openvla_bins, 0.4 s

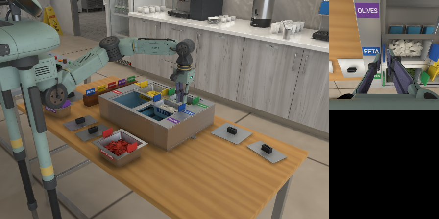R 83 -50 1394, -3 89 46, -74 -33 59, 15. Base. Camera 750, 2 -90 -44

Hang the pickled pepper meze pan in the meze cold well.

128 118 122 128 128 128 32 128 128 128
